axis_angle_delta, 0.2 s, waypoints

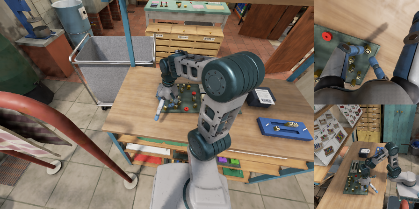R 475 191 65, 0 0 -100, 32 95 0, 24, tips 0 -22 158, 124 0 138, 0 22 157, -124 0 138. Base. Camera 14 174 651, 60 9 -79, 15 -99 0

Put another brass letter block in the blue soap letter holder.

position: -0.1 0.3 -0.9; rotation: -0.08 0.07 -0.99 0.5; thumb: 0.0 0.0 0.0; index: 0.0 0.0 0.0; middle: 0.0 0.0 0.0; ring: 0.0 0.0 0.0
base: 0.0 0.0 0.0
